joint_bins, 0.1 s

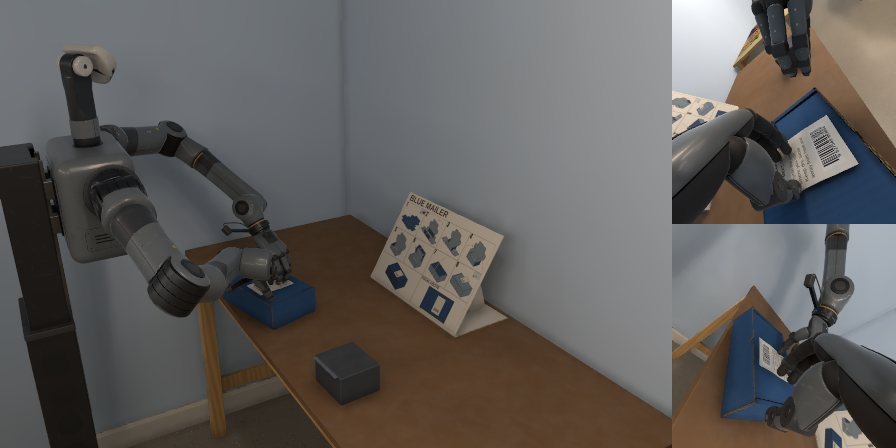R joints 7 75 -45 135 58 -20 -29, 429 -123 934, 37 20 -91, 18 94 28, 42, tips 17 18 123, 26 76 125, 6 76 125, -13 40 67. L joints 70 52 -96 91 -79 21 149, 502 16 893, 7 0 -100, -33 94 -2, 34, tips 17 -21 123, 26 -72 124, 6 -73 125, -13 -40 67. Torso joints 741. Base. Camera -122 -1599 1759, 42 82 -38, 89 -46 -2

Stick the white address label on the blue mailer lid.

144 137 114 129 161 135 92 110 128 128 128 128 128 128 128 128 128 128 128 128 128 128 128 128 128 128 128 51 128 128 128 128 127 129 128 128 128 128 128 128 128 128 128 128
